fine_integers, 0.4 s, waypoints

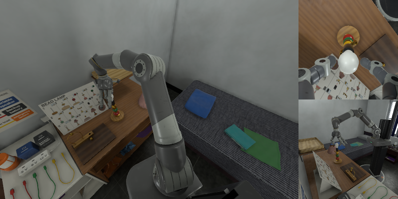R 695 133 1042, 0 0 -100, -90 43 0, 52, tips 0 -39 176, 30 124 157, 0 36 178, -30 119 162. Base. Camera 12 122 1650, 62 -29 -73, -43 -90 0
69540,13296,104211,-16722,26548,31,5204,0,-3892,17582,3034,12444,15685,0,3641,17790,-3034,11873,16217,0,0,0

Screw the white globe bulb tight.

69547,13306,104192,-16722,26551,33,2429,0,-2827,17415,3034,12144,15885,0,2231,17545,-3034,12273,15817,-9,0,3
